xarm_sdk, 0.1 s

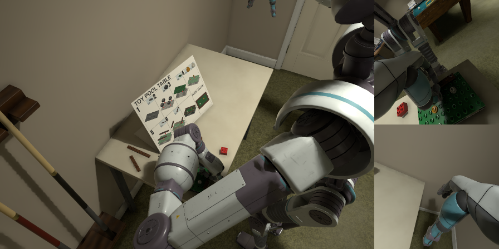R 604 -573 1112, 0 0 -100, 100 0 0, 119, tips 21 -14 152, 30 130 154, 6 130 155. L 316 218 782, -1 -2 -100, 97 25 -1, 0, tips 25 -44 134, 29 -67 136, 9 -55 79. Camera 47 690 1866, 39 -46 -80, -77 -64 0
right.set_servo_cartesian([604.1, -572.5, 1112.2, -180.0, -0.1, 90.0])
right.set_gripper_position(850)
right.move_thumb(21.3, -13.5, 151.9)
right.move_index(29.9, 129.6, 153.6)
right.move_middle(5.7, 130.3, 154.5)
left.set_servo_cartesian([315.7, 217.5, 782.3, -179.3, 0.7, 104.5])
left.set_gripper_position(0)
left.move_thumb(25.2, -44.1, 133.7)
left.move_index(28.6, -66.9, 136.3)
left.move_middle(9.0, -55.4, 78.7)

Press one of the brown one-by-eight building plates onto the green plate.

right.set_servo_cartesian([604.1, -572.6, 1112.0, -180.0, -0.1, 90.0])
right.move_thumb(21.3, -13.4, 152.0)
right.move_index(30.0, 129.5, 153.6)
left.set_servo_cartesian([314.9, 217.0, 775.3, -179.3, 0.7, 104.5])
left.move_thumb(26.0, -53.1, 129.5)
left.move_index(29.5, -58.3, 131.4)
left.move_middle(9.1, -55.4, 78.6)
